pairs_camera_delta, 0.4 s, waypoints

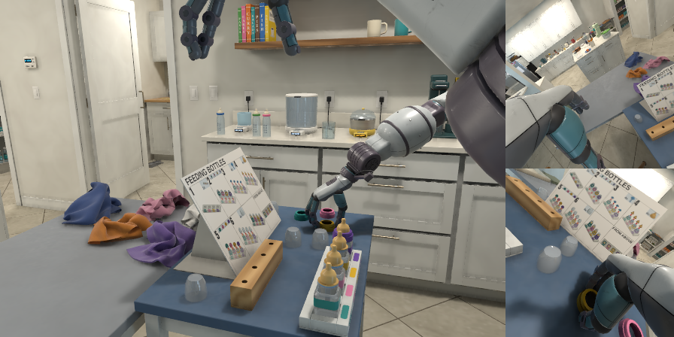R 250 185 1315, 2 97 25, -100 0 9, 47, tips 21 23 153, 30 90 154, 5 90 154. L -14 -182 575, 2 97 25, 96 5 -28, 119, tips 22 14 152, 30 -130 154, 6 -130 154. Base. Camera 535, -2 -97 -25

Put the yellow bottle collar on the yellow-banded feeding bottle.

R: position x=-2 y=-25 z=-24 grip=-15 thumb thumb_x=+1 thumb_y=+18 thumb_z=-3 index index_x=-1 index_y=-13 index_z=-2 middle middle_x=+0 middle_y=-7 middle_z=-2 | L: position x=+0 y=+0 z=+0 | base forward=+0 left=+0 turn_left=+0.0
